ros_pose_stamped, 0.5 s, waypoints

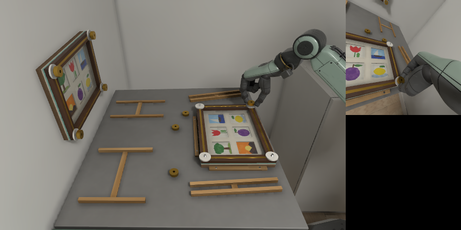R 567 79 832, 3 0 -100, 99 11 3, 8, tips 16 37 149, 22 74 150, 8 54 84, -13 50 75. Base. Camera 186 765 1306, 63 -52 -58, -66 -75 -4
pose: {position: {x: 0.5668, y: 0.0795, z: 0.8316}, orientation: {x: 0.665, y: 0.746, z: 0.010, w: 0.009}}
gripper: {position: 0.0083}
thumb: {thumb_x: 0.0156, thumb_y: 0.0366, thumb_z: 0.1486}
index: {index_x: 0.0216, index_y: 0.0741, index_z: 0.1501}
middle: {middle_x: 0.0080, middle_y: 0.0540, middle_z: 0.0840}
ring: {ring_x: -0.0135, ring_y: 0.0505, ring_z: 0.0750}
base: {forward: 0.0000, left: 0.0000, turn_left: 0.000}

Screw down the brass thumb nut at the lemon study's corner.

pose: {position: {x: 0.5667, y: 0.0804, z: 0.8316}, orientation: {x: 0.666, y: 0.746, z: 0.010, w: 0.009}}
gripper: {position: 0.0094}
thumb: {thumb_x: 0.0047, thumb_y: 0.0375, thumb_z: 0.1486}
index: {index_x: 0.0350, index_y: 0.0745, index_z: 0.1501}
middle: {middle_x: 0.0079, middle_y: 0.0539, middle_z: 0.0832}
ring: {ring_x: -0.0135, ring_y: 0.0505, ring_z: 0.0751}
